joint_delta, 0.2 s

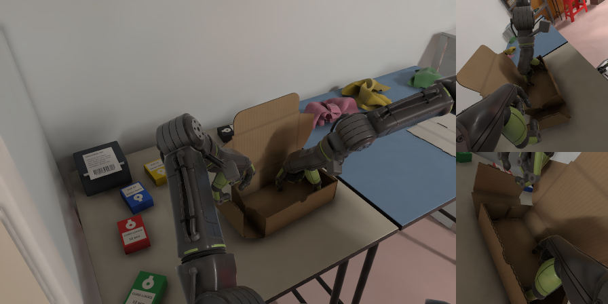R joints 89 21 -104 92 57 -50 55, 535 16 16, 1 0 -100, 85 52 1, 53, tips 13 -1 124, 15 89 125, 6 44 72, -10 40 65, -22 39 59. L joints 57 31 -28 78 80 -98 -50, 538 197 99, 1 -1 -100, -18 98 -1, 16, tips 16 -24 106, 17 -66 108, 6 -44 67, -10 -42 57, -22 -41 53. Torso joints 285. Base. Camera 70 495 616, 69 -42 -59, -54 -84 -3

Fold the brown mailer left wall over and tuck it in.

R483501490499474509513496t502504501i501501500m500500500r500500500l500500500 L521496501494506484512507t500505501i499495499m500500505r500501505l501502504 B500500500
